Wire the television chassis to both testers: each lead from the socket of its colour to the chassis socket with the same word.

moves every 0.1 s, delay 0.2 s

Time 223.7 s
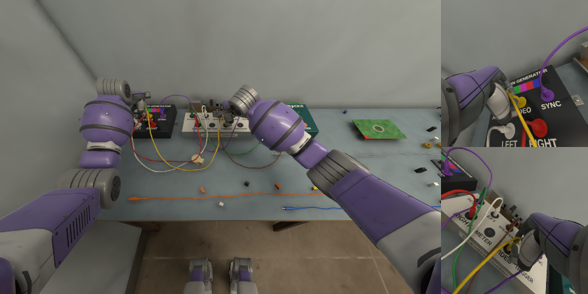C555 R509614361499600506481494598000t518535606i519556608m506544570r490541562e567578282 L418613376499600506527506404000t517466606i520446606m507457571r490459563e428582277 E500555

R501513498 L501515497i501507498
Rm500500497r500501497 Lt501491496i501508498m500500499
hold
Rm500500497r500501498 Lt501490496i501509498m500500499r500499499
hold
Rm500501498r500501498 Lt502489495i502510497m500500499
R501508499 L500509498
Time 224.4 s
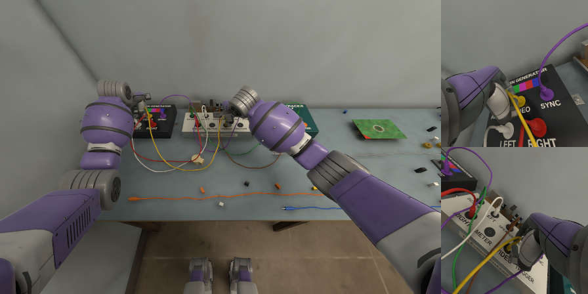C555 R509614361498600506481494598000t517535606i519556608m506544565r490542557e567578281 L418614376499600506527506404000t517465606i519445605m507457569r490459562e428582277 E500555

R500504500 L500504499t502488494i502512496m500499499r500500499
R500501500 L501501500
R500499500 L501499500t501486492i499512494m500500499
R500499500 L500499499500500501500
R500499500 Lt503484491i503513493m500500499r500500499
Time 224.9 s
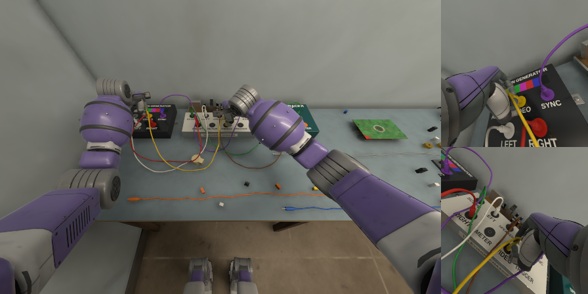C555 R509614360499600505481495598001t517535607i519556608m506545563r490543556e567578281 L418614375499600505527505404000t517466607i519446607m507456568r490458560e428582276 E500555

Lt502483490i502514492
hold
Lt502482488i503515490m500500499r500500499
hold
R500499499 Li503516489m500500499
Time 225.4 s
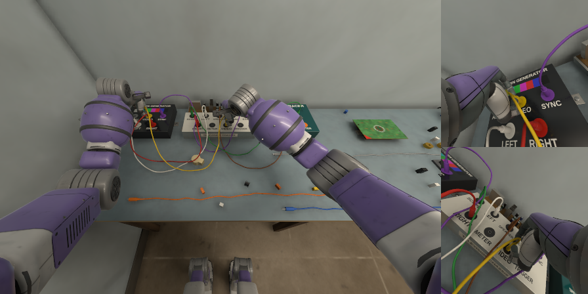C555 R509614361499600505481495598001t517535607i519555609m506545563r490543556e567578281 L418613375498600505527505404000t517465608i519446608m507456567r490458559e428582276 E500555

R501499499 Lt502481487i503517489m500500499
hold
Lt503480486i504518488r500499499
hold
Lt503479485i504518486m500499499
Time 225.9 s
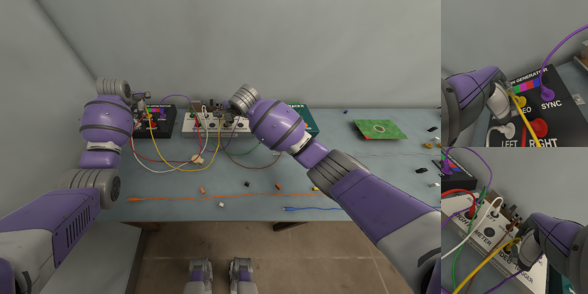C555 R509614360499600505481495598000t517535607i519556609m506545563r490543556e567578281 L418613375498600505527505404000t517465608i519446608m507456566r490458559e429582276 E500555

Rt502514491i503487491 Lt501487492i502511493m500500499
Rt500501499i500498499 Lt500499499i500501499m500500501r500501501
Rt500499500i500501500 L499500500t500501500i500499500m500501501
R501500500t500498500i500502500 Lt500502500i499498500
Rt500497500i500503500 L500500500t500503500i499497500
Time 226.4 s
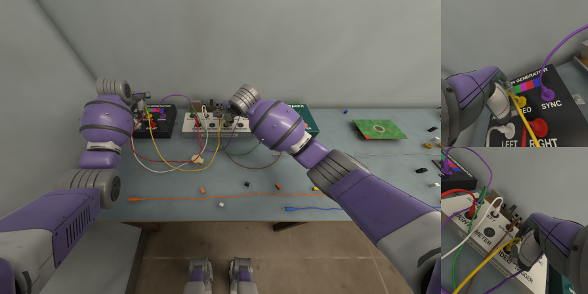C555 R509614361499600505481495598001t517535607i518556609m506545563r490543556e567578281 L418613375499600505527505404000t517465608i519446607m507456566r490458559e428582276 E500555

R500501500t500496500i499506500m500499502r500499502 Lt500504500i499497500
R504496501t500496500i499506500m500499505r500499505 L498500499t500505500i499493500m500500503r500500502
R515488503t500498500i499505499m500498507r500498508e513493502 L494497498t500502499m500500502r500501505
R522475504i500502499m500499507r500498506e519488504 L489493497m500500506r500501505
R522460502m500500506r500499505e519484506 L487488496m499500506r500501505
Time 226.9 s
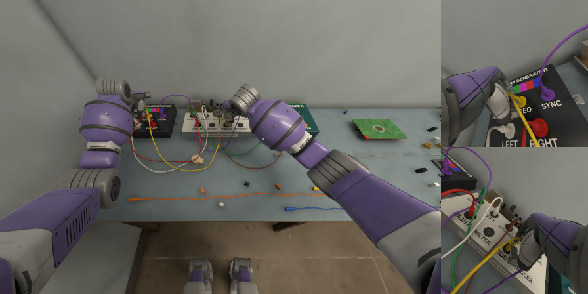C555 R511612361499600505481495598008t517530607i518562609m506544567r490542559e569576282 L417613375498600505527505404007t517470607i518440608m507456567r490459560e428582276 E500555

R524457498500501499500t500501500m500500502r500500503e519483504 L487483496
R536468493500502496500m500501502 L490478497t501499500
R549482489500503494500 L493474497m500500501
R555493486500503494500 L497473495499500501500
R556497485500502493500m500500501 L500474491499502503500
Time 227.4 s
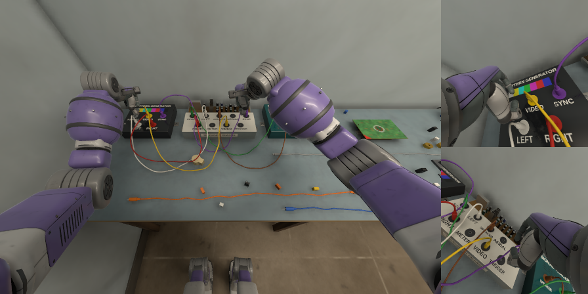C555 R526596360503600505483495598008t517531607i518563608m506543573r490540566e582570281 L412605374499600505527505404008t517470607i518437608m506457573r490460566e424580277 E500555

R555499484499502493500 L505479484499503505500
R555499485499503493500 L509487479498504506500
R555499485499503493500 L513493476498504507500
R556499485500503493500e534485474 L514497475497505508500
R554499486500503494500 L515499475497505508500
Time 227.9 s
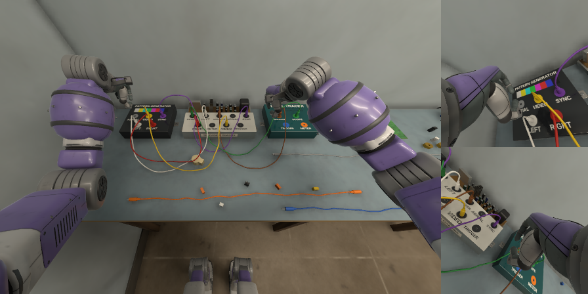C555 R555594352514599505487497599008t517531607i518563608m506543574r490540566e600566269 L413595366491600504522506403007t518469607i518437608m506457574r490460566e422582273 E500555

R555499485500503494500 L515499475497504509500
R555499485500503493500 L515499476498504508500
R555500485499503493500 L515499476498505508500
R555499486499503493500 L514499475497505508500
R554499486500502494500 L514499475497504508500
